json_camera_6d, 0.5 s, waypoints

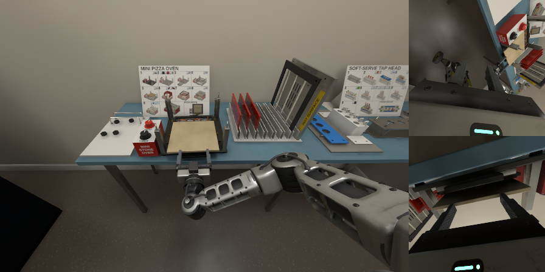R -43 70 560, -6 -67 74, -100 3 -4, 100. L -450 63 244, 35 40 85, 65 -76 9, 43. Base. Head -8 42. Camera 1344, 0 -74 -67
{"right": {"position": [-0.043, 0.070, 0.560], "rotation": [-0.003, 0.745, 0.667, -0.998, 0.034, -0.044], "gripper": 0.100}, "left": {"position": [-0.450, 0.063, 0.244], "rotation": [-0.676, -0.515, 0.527, 0.646, -0.758, 0.089], "gripper": 0.043}, "base": [0.000, 0.000, 0.000], "head": [-0.140, 0.733]}

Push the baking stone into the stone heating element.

{"right": {"position": [-0.044, 0.044, 0.588], "rotation": [-0.004, 0.745, 0.667, -0.999, 0.033, -0.043], "gripper": 0.100}, "left": {"position": [-0.450, 0.063, 0.244], "rotation": [-0.676, -0.515, 0.527, 0.646, -0.758, 0.089], "gripper": 0.043}, "base": [0.000, 0.000, 0.000], "head": [-0.138, 0.730]}
